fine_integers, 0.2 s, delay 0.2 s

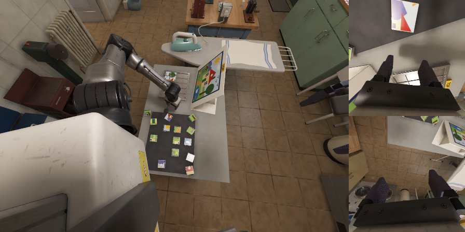R 499 43 589, 0 0 -100, 0 100 0, 94. L 260 423 67, -2 2 -100, -65 76 2, 60. Base. Head 75 69. Camera 175 54 814, 9 35 -93, 97 -26 0
49934,4281,58860,3,31409,13,9400,26034,42278,6703,10887,-29368,-322,5996,0,0,0,13089,11987

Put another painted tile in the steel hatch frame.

49921,4273,58847,6,31406,21,9400,25857,30283,6794,7579,-30442,-243,6048,-3,1,0,13089,11974
